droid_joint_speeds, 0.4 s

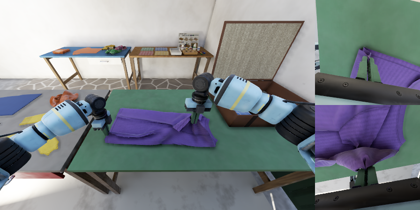R joints 102 32 -81 82 91 -99 -130, 526 -190 955, -19 1 -98, 0 -100 -1, 4. L joints 81 41 -65 80 73 -98 -54, 522 296 852, -16 -1 -99, 99 1 -16, 5. Torso joints 455. Base. Head 0 41. Camera 169 0 1378, 75 0 -66, 0 -100 0

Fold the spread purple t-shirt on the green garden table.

[-0.11, -0.15, -0.04, -0.41, -0.27, 0.28, -0.29, 0.95, 0.06, -0.15, -0.02, -0.30, 0.00, -0.03, -0.13, 0.94, 0.000, 0.000, 0.000, 0.000, 0.00, 0.00]
